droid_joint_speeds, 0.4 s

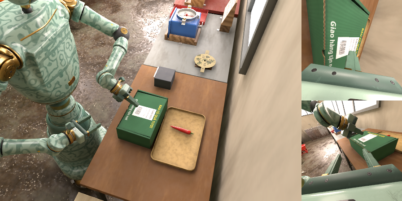R joints -12 49 -20 112 -62 41 -110, 343 -160 163, 40 90 -18, 91 -40 0, 66. L joints 65 17 -101 101 37 -98 38, 499 20 147, 78 -2 -62, 62 -4 78, 0. Torso joints 403. Base. Camera 812 -713 1113, -20 62 -76, 95 31 1

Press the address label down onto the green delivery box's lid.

[-0.01, 0.01, 0.01, 0.01, 0.00, 0.00, 0.01, 0.40, 0.17, -0.14, -0.01, -0.71, 0.12, 0.75, -0.51, 1.00, -0.002, 0.000, 0.000, 0.000]
